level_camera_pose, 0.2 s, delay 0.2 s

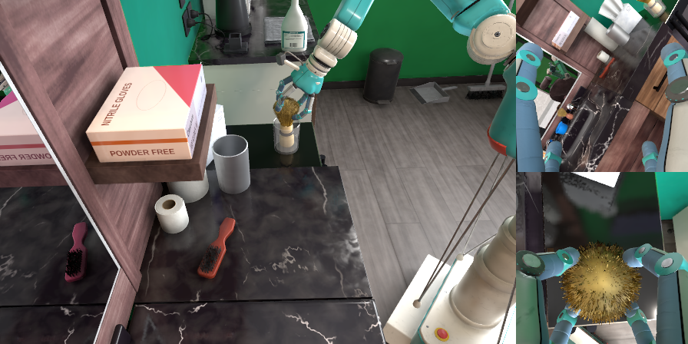R 56 499 801, -52 85 4, 65 37 66, 57, tips 0 -36 123, 34 0 123, 0 34 123, -34 0 123. L 548 373 259, -89 12 43, 45 13 89, 126, tips 0 73 123, 73 0 123, 0 -73 123, -73 0 123. Camera 605, -3 68 74, 100 5 0
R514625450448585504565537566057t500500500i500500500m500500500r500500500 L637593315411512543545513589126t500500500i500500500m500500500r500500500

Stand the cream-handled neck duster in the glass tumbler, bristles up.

R514625450448585504565537566076t500486500i514500500m500514500r487500500
